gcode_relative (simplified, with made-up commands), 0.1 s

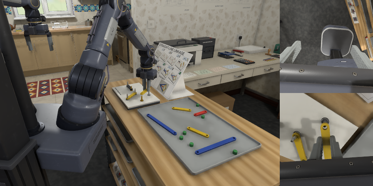R 480 -367 78, 0 0 -100, -38 -92 0, 15. L 402 192 327, 0 0 -100, 0 -100 0, 110. Base. Camera -544 -484 536, 89 14 -42, 14 -99 -2

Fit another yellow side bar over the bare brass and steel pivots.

T1 G91 G1 X-0.4 Y0.0 Z-6.1 A0.0 B0.0 C0.0 S0.4
